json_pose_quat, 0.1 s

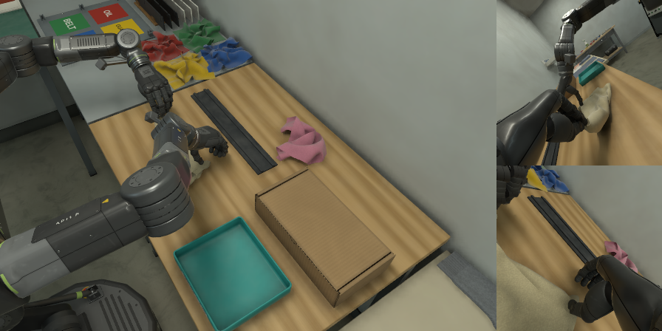R 581 35 29, 5 1 -100, 95 30 5, 34, tips 14 23 124, 21 71 125, 4 71 125, -13 72 122, -28 74 110. L 521 213 87, 0 -42 -91, 0 91 -42, 0, tips 13 -48 123, 22 -51 126, 5 -53 127, -13 -47 122, -27 -49 109. Base. Camera 278 -651 841, 36 55 -76, 84 -55 0
{"right": {"position": [0.581, 0.035, 0.029], "rotation": [0.016, 0.591, 0.806, 0.021], "gripper": 0.034, "thumb": [0.014, 0.023, 0.124], "index": [0.021, 0.071, 0.125], "middle": [0.004, 0.071, 0.125], "ring": [-0.013, 0.072, 0.122], "little": [-0.028, 0.074, 0.110]}, "left": {"position": [0.521, 0.213, 0.087], "rotation": [0.002, 0.002, 0.976, -0.217], "gripper": 0.000, "thumb": [0.013, -0.048, 0.123], "index": [0.022, -0.051, 0.126], "middle": [0.005, -0.053, 0.127], "ring": [-0.013, -0.047, 0.122], "little": [-0.027, -0.049, 0.109]}, "base": [0.000, 0.000, 0.000]}

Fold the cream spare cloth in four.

{"right": {"position": [0.582, 0.037, 0.028], "rotation": [0.016, 0.589, 0.807, 0.021], "thumb": [0.015, 0.023, 0.124], "ring": [-0.013, 0.071, 0.122], "little": [-0.028, 0.073, 0.110]}, "left": {"thumb": [0.019, -0.074, 0.108], "index": [0.019, -0.031, 0.116], "middle": [0.005, -0.040, 0.121]}}
